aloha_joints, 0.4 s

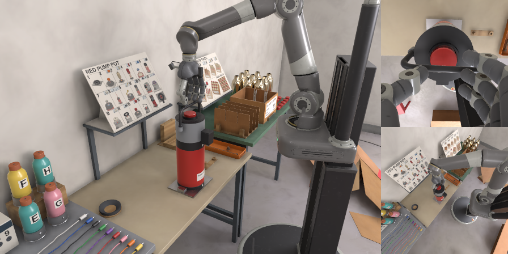R joints 22 13 29 101 -30 81 98, 552 23 450, 0 -1 -100, -38 -92 1, 49, tips 0 -37 175, 30 35 178, 0 35 178, -30 35 178. Torso joints 782. Base. Camera 287 1308 930, 18 -89 -42, -98 -20 -1
[0.392, 0.225, 0.511, 1.759, -0.527, 1.411, 1.715, 0.32, 0.000, -0.037, 0.175, 0.030, 0.035, 0.178, 0.000, 0.035, 0.178, -0.030, 0.035, 0.178, 0.782, 0.000, 0.000, 0.000]

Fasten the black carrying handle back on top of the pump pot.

[0.382, 0.224, 0.508, 1.742, -0.550, 1.444, 1.710, 0.33, 0.000, -0.038, 0.176, 0.030, 0.035, 0.178, 0.000, 0.035, 0.178, -0.030, 0.035, 0.178, 0.781, 0.000, 0.000, 0.000]
